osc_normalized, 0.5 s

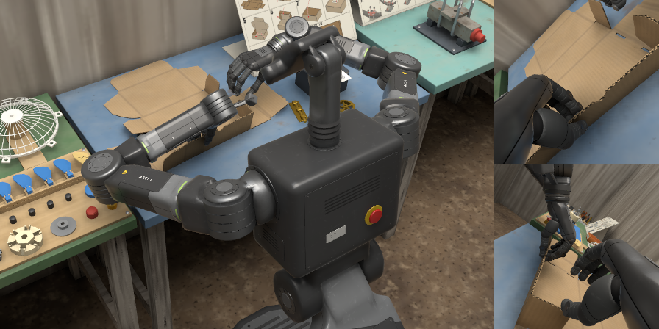R 518 -113 118, -4 51 -86, -5 86 51, 36, tips 15 21 124, 21 73 125, 4 73 125, -12 73 122, -28 75 109. L 464 42 52, 1 0 -100, -100 6 -1, 0, tips 16 -42 123, 22 -55 125, 4 -53 124, -14 -51 122, -27 -51 109. Base. Camera -655 684 1211, 59 -41 -69, -55 -84 3

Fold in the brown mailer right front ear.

[-0.037, 0.039, 0.091, -0.062, 0.043, -0.195, 0.45, 0.001, 0.031, 0.001, 0.000, -0.025, 0.000, 0.000, -0.021, -0.003, 0.000, -0.031, 0.000, 0.000, -0.031, 0.000, -0.005, 0.000, 0.083, 0.000, 0.000, 0.000, 1.00, -0.005, 0.189, 0.096, -0.011, -0.133, 0.065, -0.007, -0.056, 0.027, -0.002, -0.029, 0.006, 0.000, -0.009, 0.000, 0.000, 0.000, 0.000]
